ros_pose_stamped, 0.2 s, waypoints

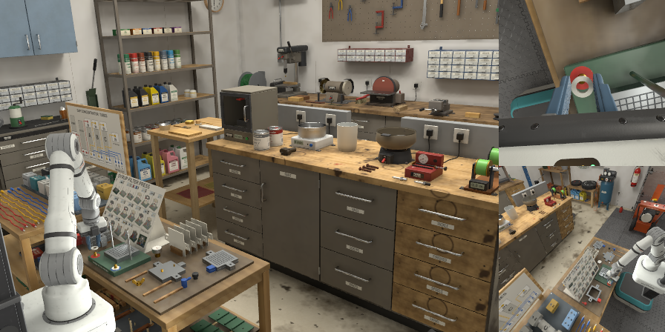R 352 396 84, 3 20 -98, 99 -17 0, 29. Base. Camera -426 -1359 954, 68 68 -29, 70 -72 -5
pose: {position: {x: 0.3516, y: 0.3965, z: 0.0841}, orientation: {x: -0.761, y: -0.641, z: -0.076, w: 0.067}}
gripper: {position: 0.0288}
base: {forward: 0.0000, left: 0.0000, turn_left: 0.000}

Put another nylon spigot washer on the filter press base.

pose: {position: {x: 0.3518, y: 0.3975, z: 0.0781}, orientation: {x: -0.761, y: -0.640, z: -0.078, w: 0.067}}
gripper: {position: 0.0243}
base: {forward: 0.0001, left: 0.0000, turn_left: 0.000}
